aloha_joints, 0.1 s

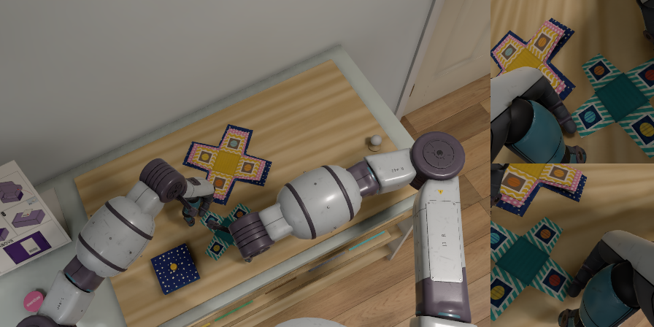R joints 130 27 -91 126 84 -100 144, 541 47 38, -23 29 -93, 66 -66 -37, 10, tips 22 36 154, 23 78 154, 9 54 93. L joints 116 50 -74 108 88 -86 4, 685 170 39, -25 28 -93, -54 75 38, 11, tips 22 -35 154, 23 -79 154, 9 -54 93. Torso joints 290. Base. Camera 152 64 1342, 44 -5 -90, -28 -96 -9
[2.022, 0.864, -1.283, 1.885, 1.528, -1.493, 0.076, 0.09, 0.022, -0.035, 0.154, 0.023, -0.079, 0.154, 0.009, -0.054, 0.093, 2.276, 0.472, -1.580, 2.205, 1.463, -1.745, 2.521, 0.09, 0.022, 0.036, 0.154, 0.023, 0.078, 0.154, 0.009, 0.054, 0.093, 0.290, 0.000, 0.000, 0.000]

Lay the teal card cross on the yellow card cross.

[2.019, 0.861, -1.286, 1.883, 1.530, -1.493, 0.075, 0.12, 0.021, -0.035, 0.153, 0.022, -0.086, 0.156, 0.009, -0.054, 0.093, 2.272, 0.472, -1.581, 2.200, 1.457, -1.740, 2.516, 0.13, 0.022, 0.036, 0.154, 0.022, 0.088, 0.157, 0.009, 0.054, 0.093, 0.290, 0.000, 0.000, 0.000]
